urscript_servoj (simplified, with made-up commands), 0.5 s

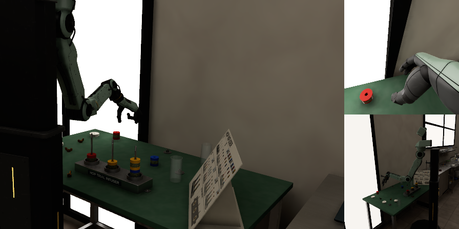R joints -3 21 84 -24 -71 69, 748 -19 143, 30 19 -93, 54 -84 0, 74, tips 19 9 149, 31 102 150, 8 102 150, -13 49 80. Torso joints 766. Base. Camera -1140 -814 660, 94 27 -23, 28 -96 5
servoj([-0.0609, 0.3683, 1.4712, -0.4237, -1.2443, 1.2002])
rq_move(92)
set_thumb([0.019, 0.009, 0.149])
set_index([0.031, 0.102, 0.150])
set_middle([0.008, 0.102, 0.150])
set_ring([-0.013, 0.049, 0.080])
set_torso([0.766])
set_base([0.000, 0.000, 0.0000])

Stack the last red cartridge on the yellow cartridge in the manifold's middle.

servoj([-0.1302, 0.4262, 1.3486, -0.4899, -1.2255, 1.3335])
rq_move(91)
set_thumb([0.020, 0.009, 0.149])
set_ring([-0.013, 0.049, 0.079])
